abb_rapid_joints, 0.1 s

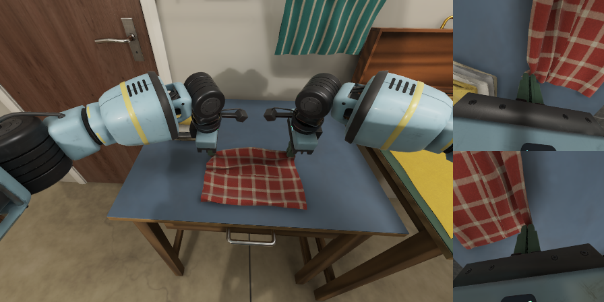R joints 120 31 -93 85 79 -80 -34, 620 -165 835, 20 0 -98, 98 0 20, 2. L joints 114 18 -84 79 71 -87 -29, 616 71 833, 20 1 -98, -98 0 -20, 2. Torso joints 339. Base. Head 3 46. Camera 217 4 1241, 70 4 -72, 5 -100 0
T_ROB_R: MoveAbsJ [119.9,30.7,-92.7,85.3,79.1,-79.9,-34.2], vmax, fine, tool0;
T_ROB_R: g_MoveTo 1.7;
T_ROB_L: MoveAbsJ [113.7,17.5,-83.6,79.2,71.3,-87.0,-28.6], vmax, fine, tool0;
T_ROB_L: g_MoveTo 1.9;
Set_torso [338.9];
Set_base [0.0,0.0,0.0];
Set_head [2.9,45.7];

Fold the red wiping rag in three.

T_ROB_R: MoveAbsJ [121.4,34.1,-94.0,93.7,76.3,-78.6,-28.5], vmax, fine, tool0;
T_ROB_R: g_MoveTo 0.8;
T_ROB_L: MoveAbsJ [113.9,20.3,-83.9,87.1,68.5,-86.8,-23.4], vmax, fine, tool0;
T_ROB_L: g_MoveTo 4.1;
